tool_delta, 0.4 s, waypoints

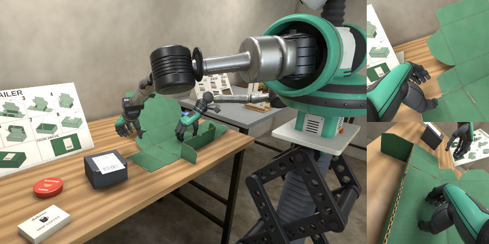R 53 510 1088, -3 100 0, -86 -2 -52, 50, tips 15 14 125, 21 79 125, 4 79 125, -12 80 122, -28 82 109. L -177 435 948, 26 92 29, 76 -1 -65, 50, tips 15 -14 124, 21 -79 125, 4 -79 125, -12 -80 121, -28 -81 110. Base. Camera 1308, 2 36 93, 100 -6 0

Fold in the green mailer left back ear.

R501496510499501500505t501494500i500500500m500500500r500500500l500501500 L505477567501505499499t500499499i500500500r500500500l500500500 B500500500
